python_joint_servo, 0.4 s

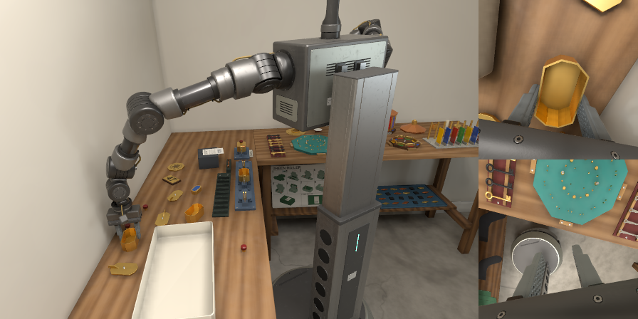R joints 107 50 -121 121 -69 0 -21, 440 -341 284, 0 0 -100, -1 -100 0, 40. L joints 53 76 -123 61 -23 19 71, 241 741 29, -1 0 -100, 34 94 -1, 51. Torso joints 902. Base. Camera -756 787 762, 80 -42 -43, -48 -88 -4
right.servo_j([1.871, 0.864, -2.106, 2.110, -1.212, 0.008, -0.368])
right.gripper.move(0.040)
left.servo_j([0.932, 1.329, -2.141, 1.072, -0.400, 0.324, 1.234])
left.gripper.move(0.051)
torso.move(0.902)
base.move(0.000, 0.000, 0.000)

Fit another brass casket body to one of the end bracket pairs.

right.servo_j([1.871, 0.865, -2.107, 2.111, -1.212, 0.008, -0.368])
left.servo_j([0.946, 1.344, -2.138, 1.099, -0.412, 0.299, 1.227])
left.gripper.move(0.041)
